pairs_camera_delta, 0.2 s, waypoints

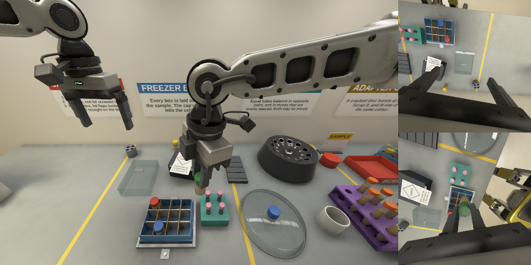R 3 102 306, -7 85 52, 46 48 -74, 26. L -241 -25 348, 0 84 55, -99 -7 10, 110. Base. Camera 481, 0 -84 -55

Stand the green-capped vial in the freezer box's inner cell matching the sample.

R: position x=-75 y=+63 z=+42 rotation rx=+0.1 ry=+0.7 rz=+1.5 grip=-4 | L: rotation rx=+0.0 ry=+0.1 rz=-0.1 | base forward=+0 left=+0 turn_left=+0.0
